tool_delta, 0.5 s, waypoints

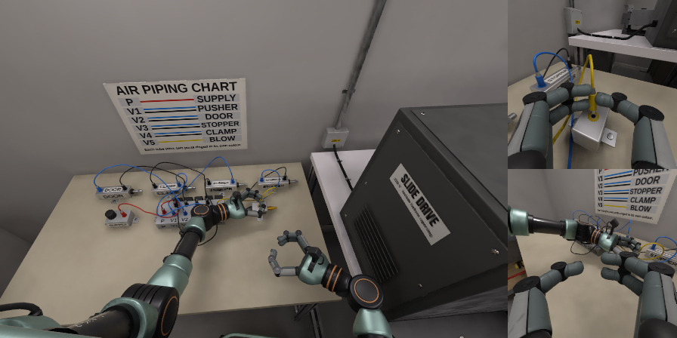R 58 599 245, -79 21 57, 58 0 81, 22, tips 0 -20 129, 12 19 130, -12 19 130. L 33 699 460, 87 21 44, 45 0 -89, 4, tips 0 11 128, 12 -8 130, -12 -10 130. Base. Camera 769, 0 75 66, 100 0 0

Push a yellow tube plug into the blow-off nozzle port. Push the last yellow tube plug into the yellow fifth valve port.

R500500500500500500501t500500500m500500501 L488502493500500500496t500484490i500514492m500515492 B500500500
